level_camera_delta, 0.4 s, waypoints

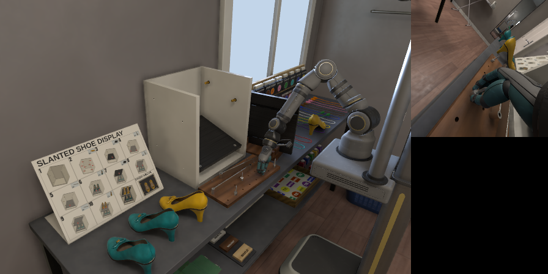R 274 737 1115, 0 100 0, -66 0 -75, 7, tips 13 30 104, 20 51 105, 5 48 105. Base. Camera 773, 1 45 89, 100 -2 0

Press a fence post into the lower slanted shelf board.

R481462520501517501493t501507498i499497499m500497498 B500500500
